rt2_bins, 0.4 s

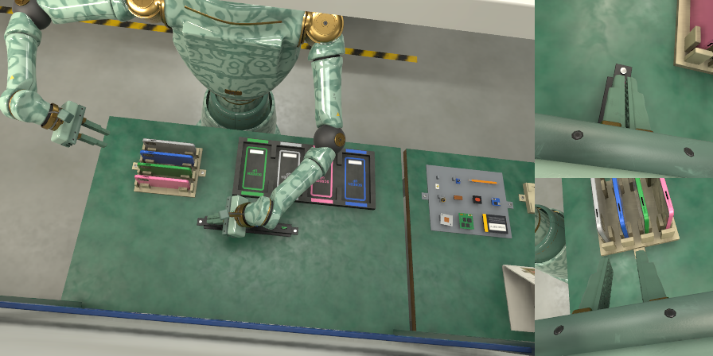R 440 -331 147, -3 71 -71, 100 4 0, 28. L 609 4 44, 3 -74 -68, -100 -4 0, 1. Base. Camera 862 115 1131, -35 3 -94, -12 99 8

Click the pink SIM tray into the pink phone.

0 128 128 128 128 128 128 190 127 127 166 128 128 128 254 128 128 128
